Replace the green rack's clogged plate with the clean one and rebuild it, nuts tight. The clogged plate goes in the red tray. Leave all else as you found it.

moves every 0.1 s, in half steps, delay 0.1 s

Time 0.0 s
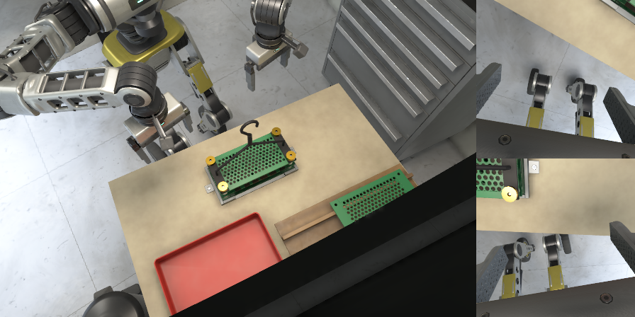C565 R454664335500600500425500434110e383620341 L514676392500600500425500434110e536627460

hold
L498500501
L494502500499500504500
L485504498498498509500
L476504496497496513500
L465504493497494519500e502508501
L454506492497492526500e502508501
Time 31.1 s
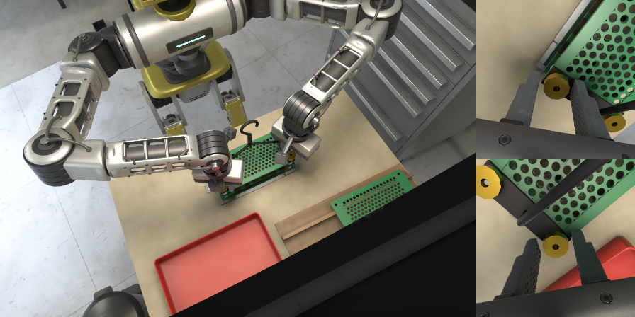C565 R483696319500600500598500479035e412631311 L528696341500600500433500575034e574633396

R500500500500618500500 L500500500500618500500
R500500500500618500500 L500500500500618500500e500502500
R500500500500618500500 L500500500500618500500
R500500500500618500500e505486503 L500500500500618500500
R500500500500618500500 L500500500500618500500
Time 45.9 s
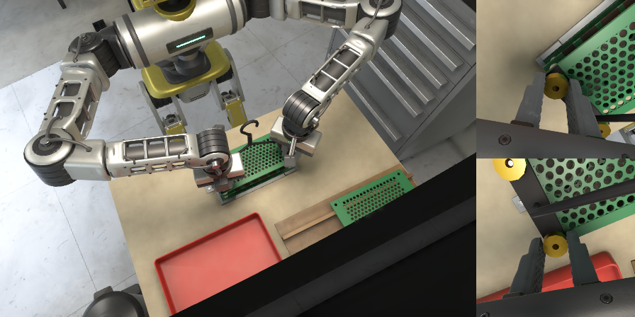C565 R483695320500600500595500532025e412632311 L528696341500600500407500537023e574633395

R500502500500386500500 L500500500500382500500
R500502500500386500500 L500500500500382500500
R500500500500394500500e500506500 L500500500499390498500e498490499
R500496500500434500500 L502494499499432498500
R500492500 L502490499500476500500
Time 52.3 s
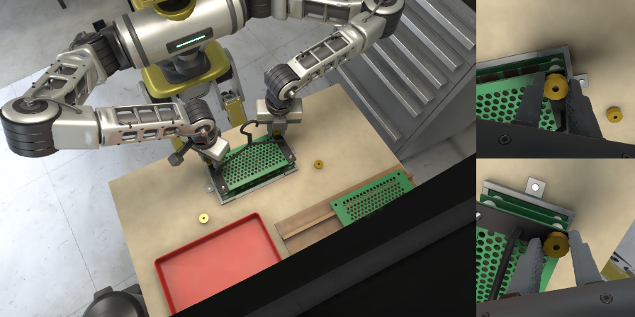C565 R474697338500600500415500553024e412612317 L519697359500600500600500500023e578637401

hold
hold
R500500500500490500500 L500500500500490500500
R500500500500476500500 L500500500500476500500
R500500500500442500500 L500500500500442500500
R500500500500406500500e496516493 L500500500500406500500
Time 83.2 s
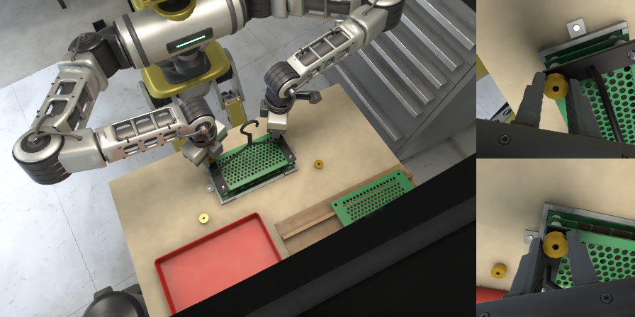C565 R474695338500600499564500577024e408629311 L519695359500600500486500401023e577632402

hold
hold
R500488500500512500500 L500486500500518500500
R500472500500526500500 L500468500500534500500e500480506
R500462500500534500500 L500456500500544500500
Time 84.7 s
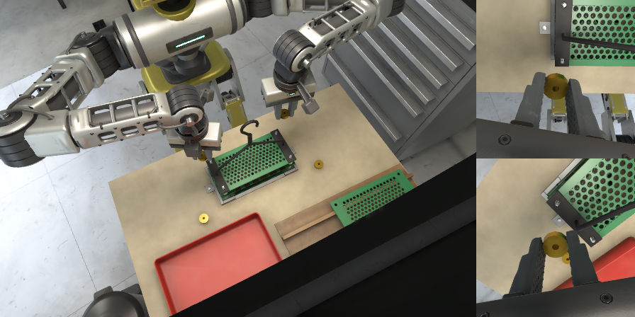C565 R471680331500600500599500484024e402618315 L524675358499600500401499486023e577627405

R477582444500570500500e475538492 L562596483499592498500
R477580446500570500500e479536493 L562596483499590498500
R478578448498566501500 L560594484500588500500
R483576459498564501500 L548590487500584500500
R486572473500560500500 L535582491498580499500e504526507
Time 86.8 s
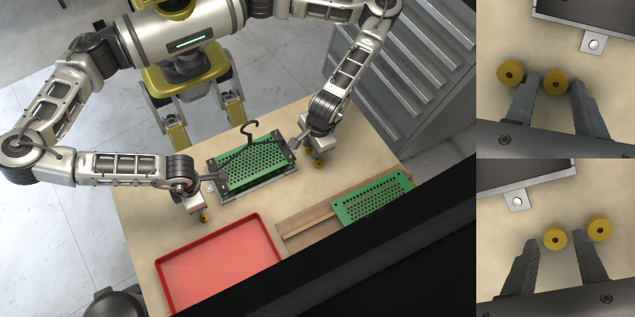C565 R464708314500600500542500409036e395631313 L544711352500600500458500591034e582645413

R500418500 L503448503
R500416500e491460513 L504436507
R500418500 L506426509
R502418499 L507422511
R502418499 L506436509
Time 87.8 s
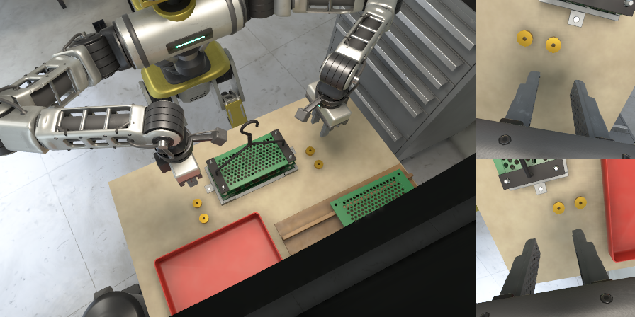C565 R468665317500600500542500409036e396612318 L546684355500600500458500591034e583636417

R596492563
R596492563e600478517
R591498560e593482523
R581506553e582492521
R553524535
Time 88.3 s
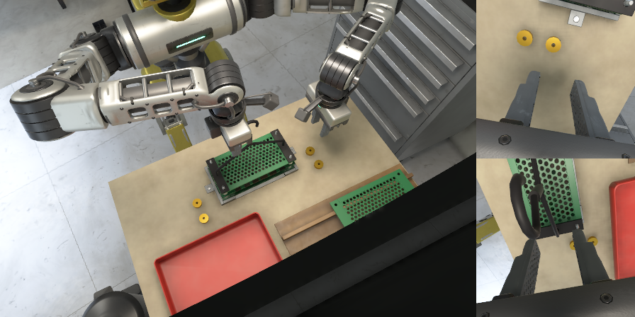C565 R493662334499600500542500409036e423606322 L546685355500600500458500591034e583636417

R526536518
R508526506
R502508501
hold
hold
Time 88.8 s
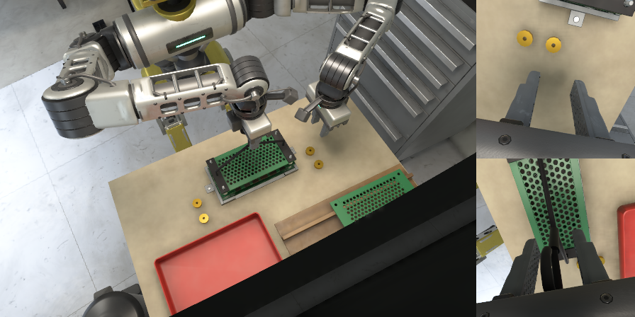C565 R501668339500600500542500409036e431608323 L546684355500600500458500591034e583636417

R499500498500500500464 L500500500500500500540
L500500500500500500540
R500500500 L500500500500500500540
L500500500500500500536
hold
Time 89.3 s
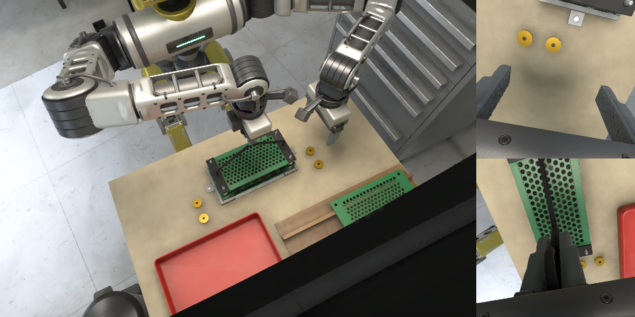C565 R501668339500600500542500409010e431608323 L546684355500600500458500591106e583636417

hold
R500498500
R500484500 L489500497
R498466499 L475500490
R487452497 L455498485
R472446495 L440496479e485488450
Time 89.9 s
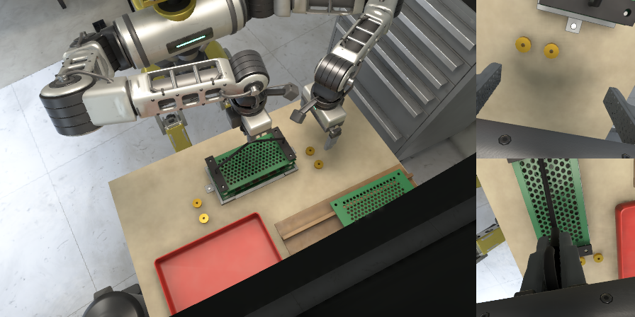C565 R501663339499600500542500409010e431607323 L542684354500600500458500591110e582636415

R442462491e441480497 L431496475e478484442
R415480486e414490490 L427496474e473486437
R396494484e397502486 L425496475e468488436
R390496484e390510490 L425496475
R388498483e385516498 L425496475
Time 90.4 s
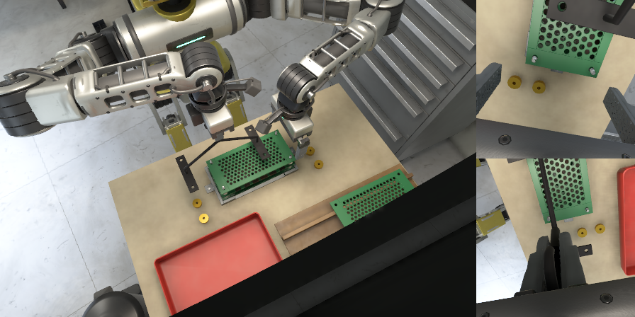C565 R480656336500600500542500409010e412604322 L523683347500600500458500591110e576633399

R388498483e386520506 L427496474
R386498483e385530512 L429496476
R388498483e387538520 L436496478
R391500482e394542529 L452498484
R400506483e405546532 L468498490
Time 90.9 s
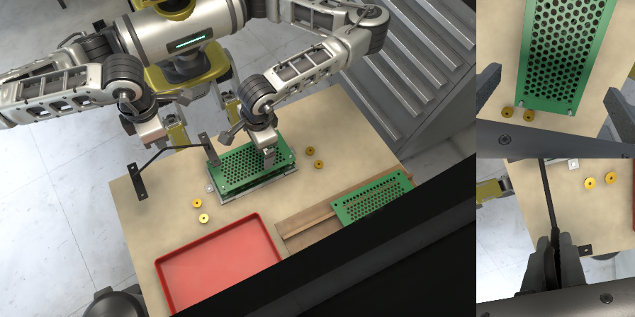C565 R449656331500600500542500409010e381611324 L504682341500600500458500591110e564630383

R424530487e426548526 L484498494
R450556491e447548518
R474576497e469542508
R494586500e485536498
R500582500e493528496
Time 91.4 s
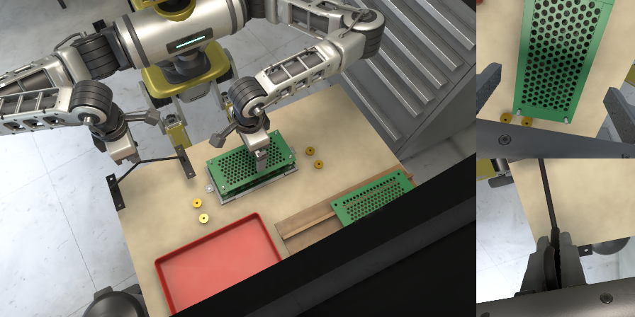C565 R434670328500600500542500409010e363624330 L501682339500600500458500591110e561630379

R500568500e495520497
R500544500
R500524500
R500510500
hold
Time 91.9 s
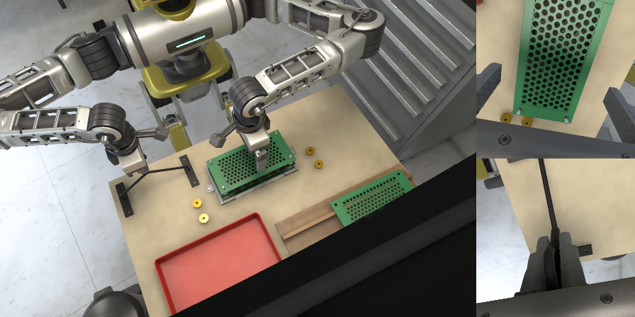C565 R434684328500600500542500409010e362629329 L501682339500600500458500591110e561629379

R500500500
hold
R500502500500500500526
hold
R500500500
hold
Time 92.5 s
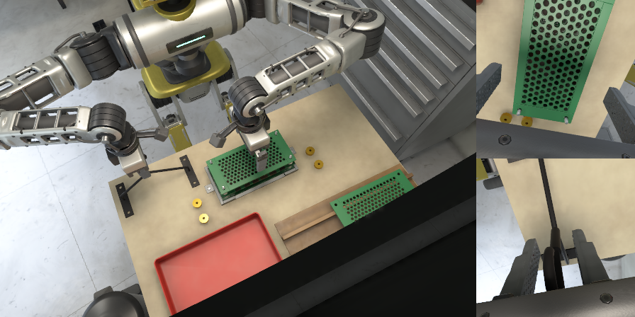C565 R434684328500600500542500409036e362630329 L501682339500600500458500591110e561630379

R500496500 L500502500
R500476500 L500514500
R500452500 L500528500500498500500
R500432500 L501542502
R502422499 L500554500
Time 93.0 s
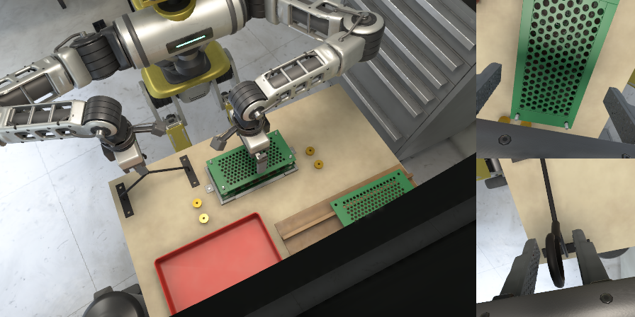C565 R434677328500600500542500409036e362628330 L501686339500600500457500590110e561631379

R502418499 L500554500
R502416499 L500548500
R503418497e516462504 L500536500
R512432492 L500524500
R535488482 L500512500
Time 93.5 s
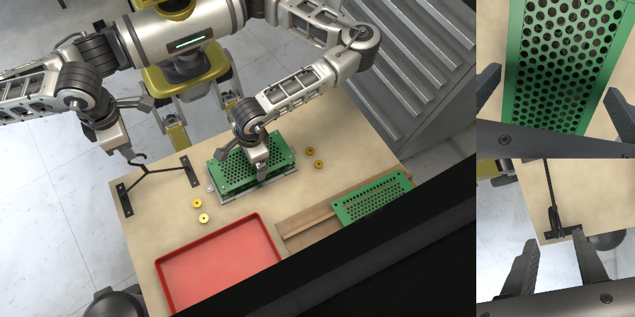C565 R435654328500600500542500409036e365620330 L501699339500600500457500590110e561638378

R554550471
R563584464
R565592466e552512463
R565594466e557514464
R563592466e559520465
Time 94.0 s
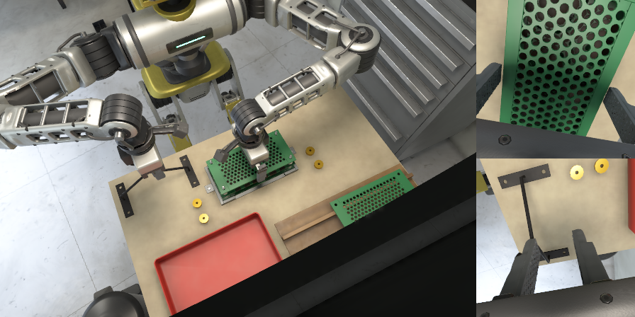C565 R450670320499600500542501409036e377619323 L501700339500600500457500590110e561639378

R552576471
R538554479
R520530488499500498500
hold
hold
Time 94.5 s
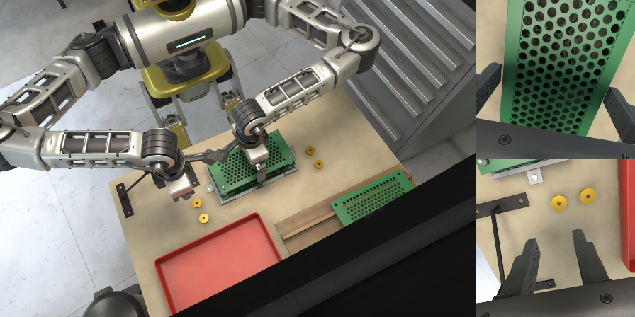C565 R460685314500600500542500409036e388623316 L501700339500600500457500590110e561639378

hold
R502500499500500500494 L500500500500500500460
L500500500500500500460
L500500500500500500460
L500500500500500500490
R502500501500506500500 L500490500500500500490
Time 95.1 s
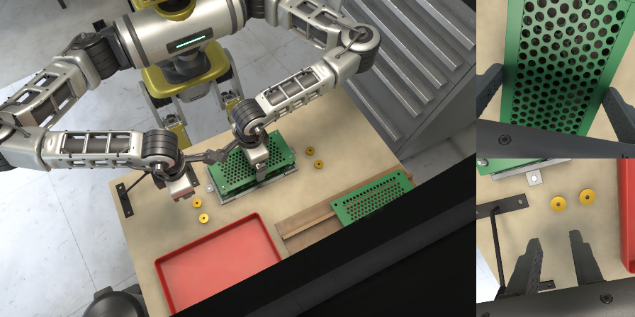C565 R460685314500600500542500409030e389624316 L501700339500600500457500590105e561639378

R511500503500514500500 L500474500500500500490
R522502506500530500500 L503458503
R536504509500546500500 L508448508
R546506508500560500500e546484494 L526452520e522472527
R553506511500568500500 L552468540e543480553
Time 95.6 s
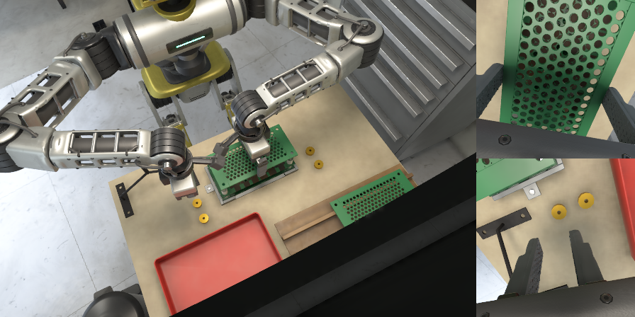C565 R465685315500600500521500402030e393623315 L502692340500600500457500590105e562635380

R555506512498574501500 L573484557e560492577
R555508512498574501500 L587494568
R546514510500574500500 L590498571
R538528509499576498500 L590500571
R526540505499574498500e533504499 L592500571
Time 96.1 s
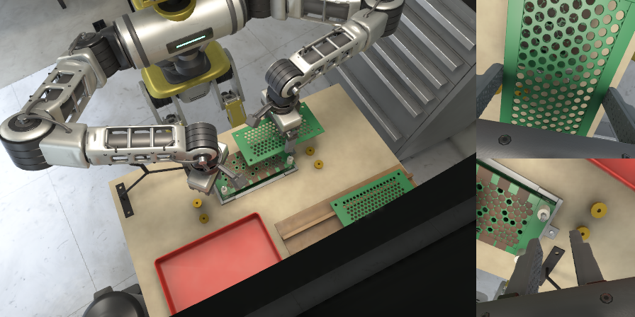C565 R479688318499600500455500411030e409620314 L522687356500600499457501590105e577634402

R514550505500568500500e524508498 L592500573
R504552501500560500500e515514496 L590500571
R502544499500548500500e512512497 L587500570
R500532500500532500500 L576514560
R500524500499514498500 L558540546
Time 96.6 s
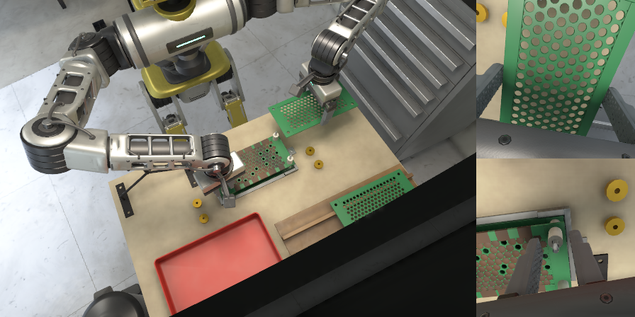C565 R483700319499600500412500452030e415622314 L546687375500600500457500590105e584639437

R500516500 L536564527502500499500
R498506501500500500500 L515582510
R500502500 L504586501
L500580500
L500560500
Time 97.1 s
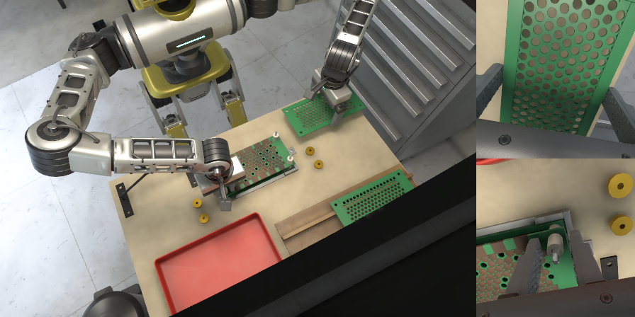C565 R483704319500600500409500458030e416624313 L555705382500600501458499591105e583644448

L500536500
L500516500
L500506500
hold
R500500500
hold
R500500500500500500470 L500502500500500500510
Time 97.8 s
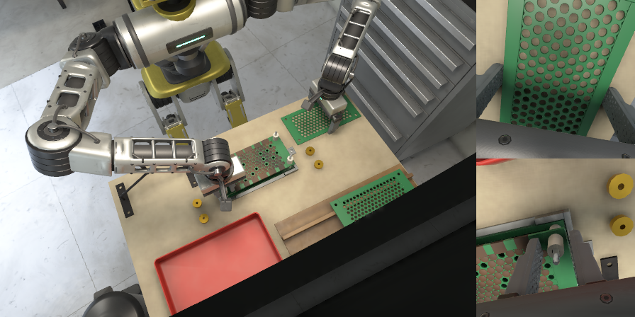C565 R483704319500600500410500457030e416624313 L555715382500600500457500590105e583646447

hold
hold
hold
R500490500 L498492501500496500500
R500472500 L498474501500486500500
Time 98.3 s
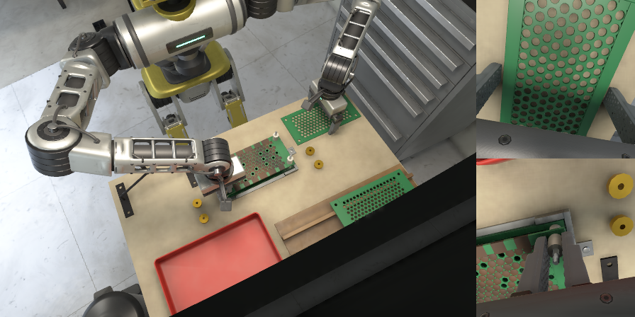C565 R483704319500600500410500457015e416624313 L555714382500600500457500590110e583646447

R500458500 L500452500500474500500
R500452500 L500434500500466500500
R500452500 L499426498500460500500
R500450500 L497424495500456500500
R500450500e494474510 L484438479500450500500e506478467
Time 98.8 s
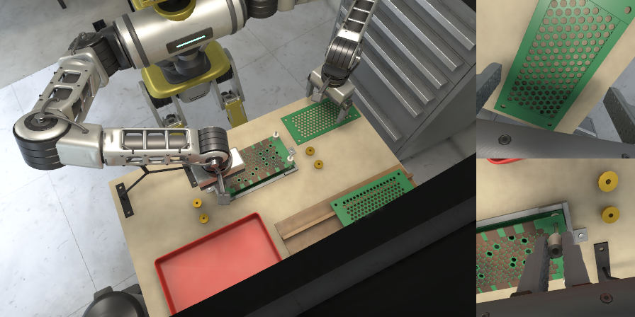C565 R483692319500600500410500457015e414619314 L555699382500600500432500574110e583644448

R500450500e497472511 L469460454500442500500
R506470492 L457478431500434500500
R515502479 L447494417501430502500
R523542471 L441502410501430502500
R530582465 L441504410500430500500
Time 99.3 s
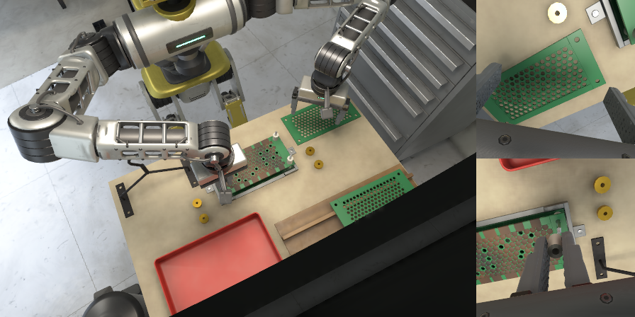C565 R485685316500600500409500457015e414615316 L544691365500600500403500523110e584639429

R530600465 L441502412500430500500
R525596470e537550490 L444502414498432501500e463486400
R517582479e528540495 L452502428498442501500
R508566490e515534496 L466500449498458501500
R503544497e510524497 L481500470498474501500
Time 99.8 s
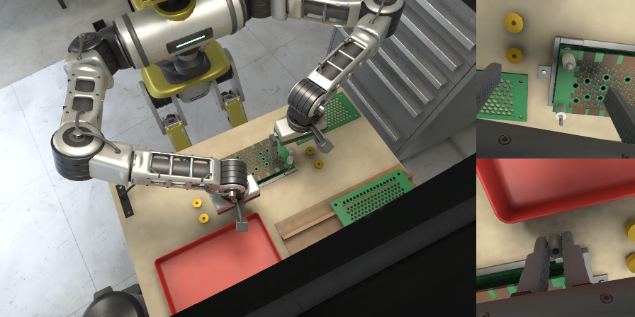C565 R492709309500600500410500457015e424629313 L529691343500600500406500465110e577636400

L492500488
R500502500
hold
hold
R500500500500500500515 L502500499500500500460
L500500500500500500460
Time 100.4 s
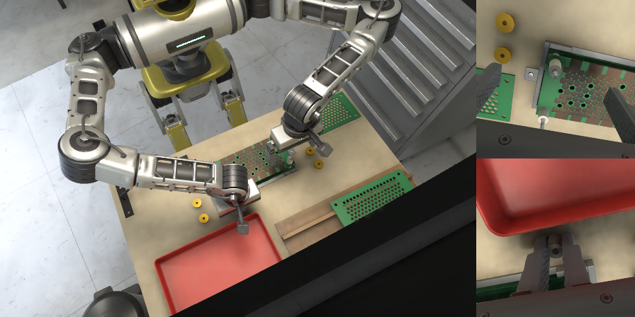C565 R492713309500600500410500457015e425632313 L528691341500600500409500458110e575635396

L500500500500500500460
L500500500500500500460
L500500500500500500460
hold
hold
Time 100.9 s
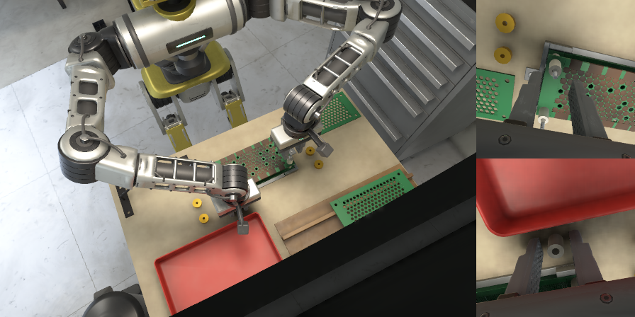C565 R492713309500600500410500457030e425632313 L528691341500600500409500457030e575635396

hold
R500488500 L500502500
R500466500 L500504500
R500442500 L500508500
R500428500 L500512500
R499422502e488456509 L500516500
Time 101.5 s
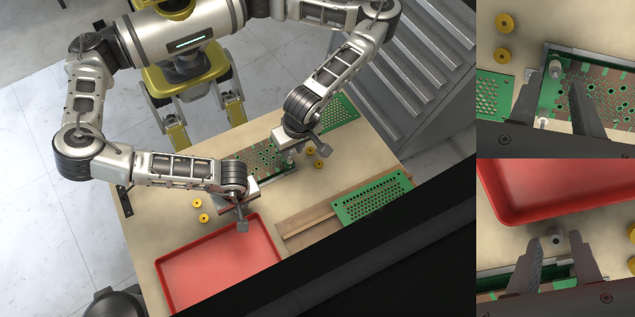C565 R492706309500600500410500457030e423628313 L528692341500600500409500458030e575636396

R496420507 L501518502
R484434527 L501522502
R468458552 L500524500
R454480575 L500522500
R445492589e456472508 L500520500
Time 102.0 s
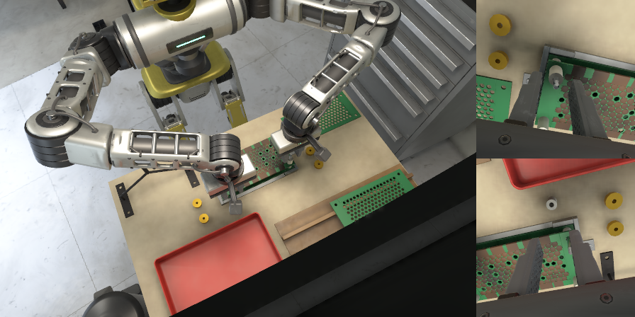C565 R488688315500600500410500457030e417618315 L528698341500600500409500458030e575639396

R446506591e465476507 L500518500
R452520581e476488504 L500514500
R464542557 L500512500
R483566527 L500510500
R494570510 L502508499
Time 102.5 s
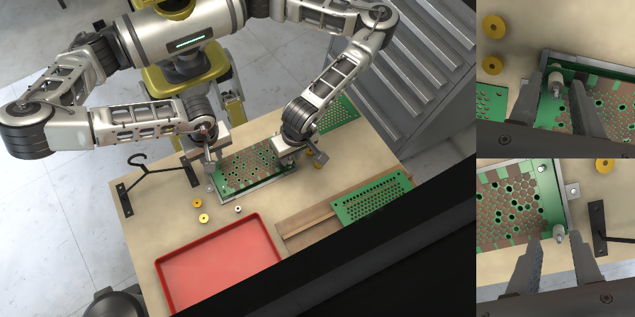C565 R475692336500600499410500457030e409614316 L528702341500600500409500458030e575641395

R499554504 L502508499
R501530502
R500512500 L500502500
hold
hold
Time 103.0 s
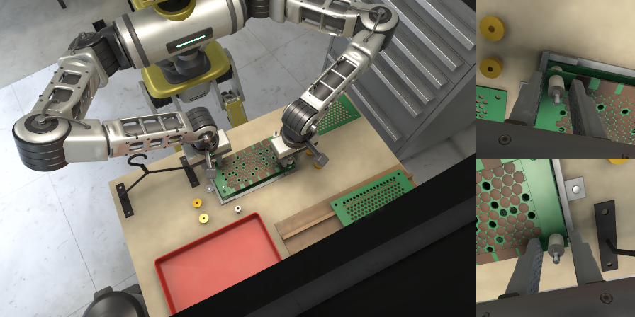C565 R474704338500600500410500457030e413620314 L528704341500600500409500458030e575641395

hold
R500500500500500500470 L500500500500500500470
hold
hold
hold
R500490500 L500492500
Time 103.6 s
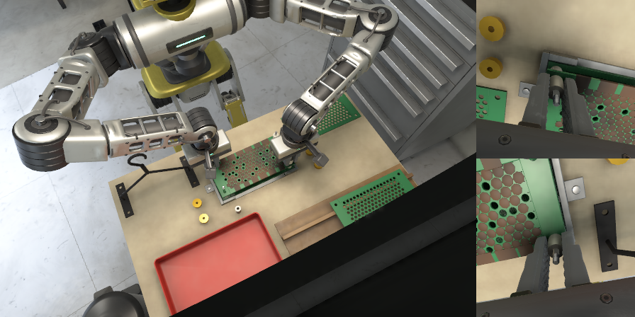C565 R474704338500600500410500457015e413620314 L528704341500600500409500458015e575641395

R500472500 L500476500
R500458500e490474509 L500462500
R500454500e489472511 L500458500
R501450496 L501456502
R503446487 L500456500
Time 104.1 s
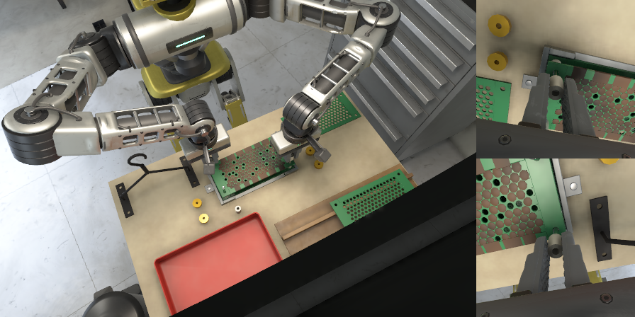C565 R474696338500600500410500457015e410616316 L528697341500600500409500458015e575638396

R509452464 L500456500
R515472432 L498458501
R520488404 L499456496e496474499
R524500388 L502458491
R523514394e520522490 L504488482
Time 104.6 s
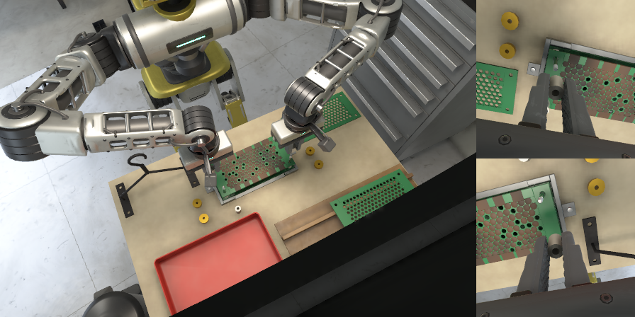C565 R478686324500600500410500457015e407615316 L528685341500600500410500457015e574633396

R520534412e525524491 L506540469
R513556441 L507578459
R505582474 L507590457
R502592493 L504590462
R500588500 L504584470
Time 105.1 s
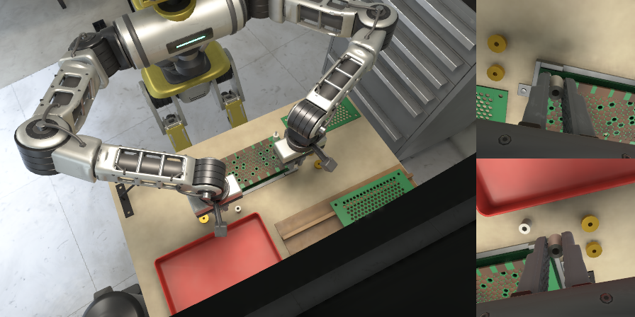C565 R482697304500600500410500457015e412624313 L529696332500600500409500457015e572638391

R501568502e513528494 L505572480e490528486
R501540502 L502554491
R500518500 L499534498
L500516500500500500500
hold
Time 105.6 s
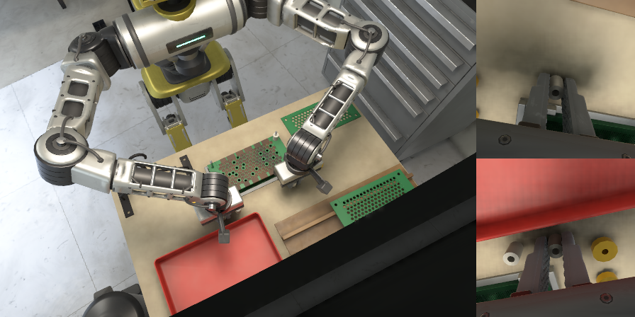C565 R482713304500600500410500457015e415631311 L530713328500600500409500458015e569646387

L500500500
hold
R500500500500500500515 L500500500500500500515
hold
hold
hold
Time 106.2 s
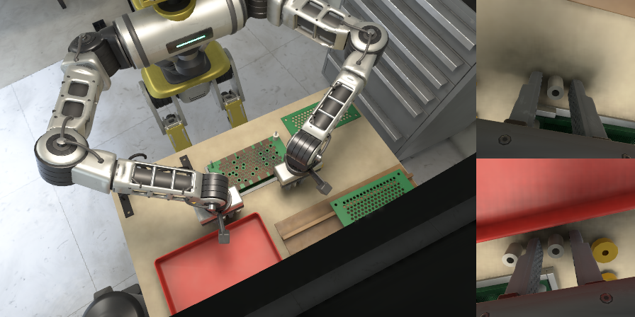C565 R482713304500600500410500457030e415631311 L530713327500600500409500458030e569646387

R500496500500494500500 L500488500
R500486500500484500500 L500466500
R500470500500470500500 L500444500
R498456501500452500500 L500428500
R491448505500438500500 L499420502
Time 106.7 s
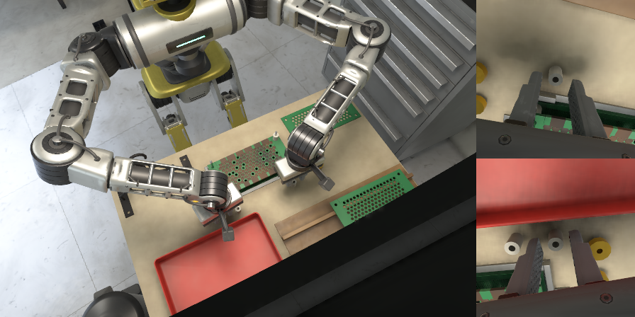C565 R482709304500600500418500442030e414630311 L530705327500600500409500458030e570643387

R480444510500428500500e472474505 L496418507e502458506
R467448517500422500500e460474507 L489434528e507462517
R456454522501420502500e452482507 L481458559
R450458524501422502500e446486508 L473480584
R450458524500422500500e442490509 L466492598
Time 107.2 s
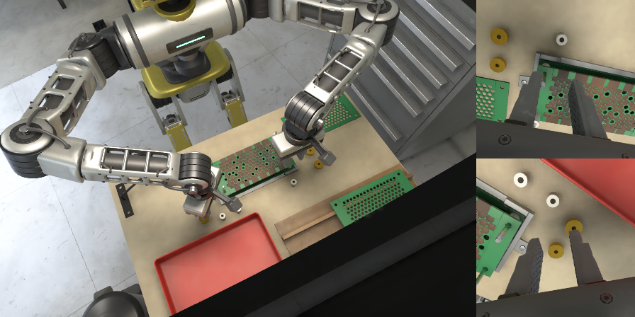C565 R473695308500600500475500403030e405624313 L527688337500600500409500458030e572634392

R450462524502424499500e445492511 L464506599
R454466523500430500500e452492513 L468518589
R463474518501444502500 L478542564
R474480511501462502500 L488568532
R487490506500478500500 L495572512
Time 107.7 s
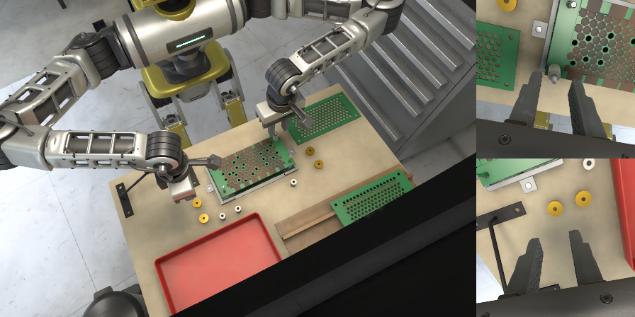C565 R462685314500600500537500407030e390622316 L519694359500600499409500458030e577635401

R495496503 L499554502
L500530500
L500512500
hold
hold
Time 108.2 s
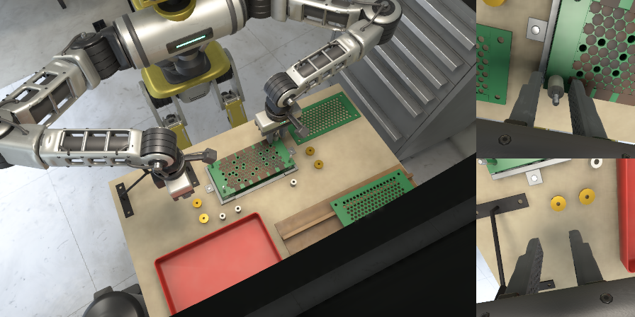C565 R460684314500600499543499409030e388622317 L519704359500600500409500458030e578641401

R500500500500500500540 L500500500500500500470
R500500500500500500540
R500500500500500500540
R500500500500500500540
R500500500500500500538
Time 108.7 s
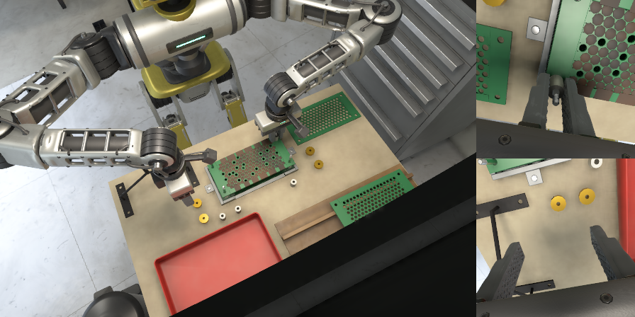C565 R460684314500600499542499409086e388622317 L519704359500600500409500458015e578641401

hold
R502500499 L500496500
R512502505 L500482500
R523502515 L500466500
R540504524 L500456500
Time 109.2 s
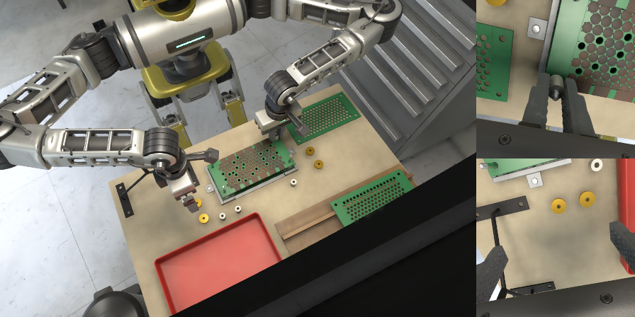C565 R462685315500600499542499409110e389622316 L519701359500600500409500458015e578640401

R554506533 L501450498
R562508537e568488492 L506446492
R565506541e574486497 L514448484
R567506540e574492499 L532462458
R567506540502500499500e575496502 L554480432
